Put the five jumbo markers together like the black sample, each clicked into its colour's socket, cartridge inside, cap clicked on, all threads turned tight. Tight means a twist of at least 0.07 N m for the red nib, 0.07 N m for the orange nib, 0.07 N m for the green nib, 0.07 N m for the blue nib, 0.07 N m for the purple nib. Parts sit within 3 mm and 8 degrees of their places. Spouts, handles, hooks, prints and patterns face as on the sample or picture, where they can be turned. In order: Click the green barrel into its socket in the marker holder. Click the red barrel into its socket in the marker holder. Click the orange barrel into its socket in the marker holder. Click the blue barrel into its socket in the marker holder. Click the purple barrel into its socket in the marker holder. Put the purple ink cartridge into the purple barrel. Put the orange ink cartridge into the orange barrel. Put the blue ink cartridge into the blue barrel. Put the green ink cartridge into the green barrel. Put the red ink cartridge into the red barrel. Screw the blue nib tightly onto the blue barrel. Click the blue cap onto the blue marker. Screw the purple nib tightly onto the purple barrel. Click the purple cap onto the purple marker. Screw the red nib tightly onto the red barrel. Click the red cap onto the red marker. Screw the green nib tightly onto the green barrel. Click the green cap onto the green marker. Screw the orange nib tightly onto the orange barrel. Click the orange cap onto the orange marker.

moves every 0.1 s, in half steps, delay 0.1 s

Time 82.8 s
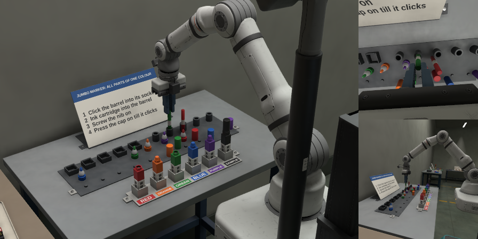C529 R488731679501600500581499558012e535624614

R502404489
R503404467
R506416443
R506432419
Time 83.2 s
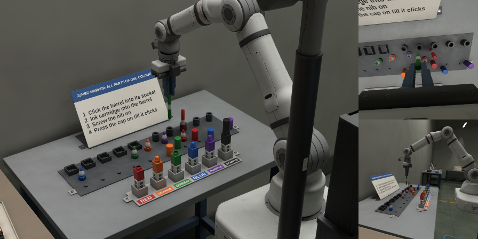C529 R489713673501600500581499558012e540616605

R507448406
R508462399
R510470398
R510476395
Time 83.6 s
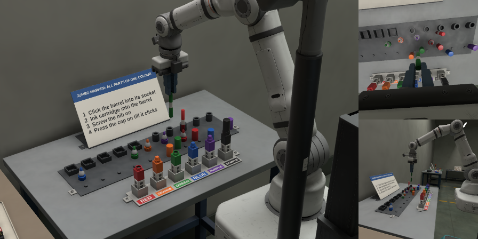C529 R490705656501600500581499558012e545608594

R510480395
R509484392
R509490392
R509498392
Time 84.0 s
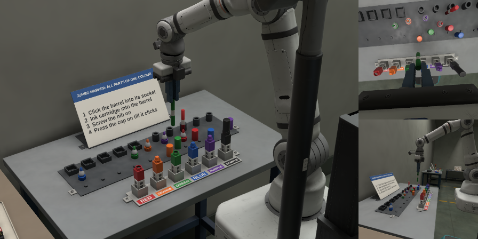C529 R492701632501600501581499558012e555601576

R507506398
R506516416
R506526440
R503528467
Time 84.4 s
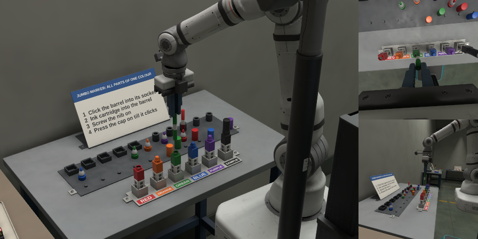C529 R494703616501600501581499558012e560599570

R502524486
R501514496
hold
hold
